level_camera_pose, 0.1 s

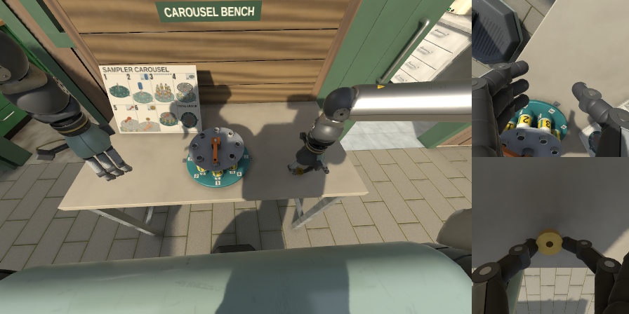R 256 537 317, 4 100 1, 99 -4 16, 25, tips 0 -23 145, 23 95 136, 0 20 146, -23 95 136. L -357 394 259, -1 100 0, -60 -1 80, 52, tips 0 36 145, 23 -34 147, 0 -34 146, -23 -34 146. Base. Camera 587, 0 81 58, 100 0 0
R564634329504600501599496516025t500500500i500500500m500500500r500500500 L411599315499600500440499580052t500500500i500500500m500500500r500500500 B500500500

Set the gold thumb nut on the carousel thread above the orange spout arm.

R552628332504600501597496524010t500510496i500493504m500484494r500493504 L411599315499600500440500580052t500501500m500499500
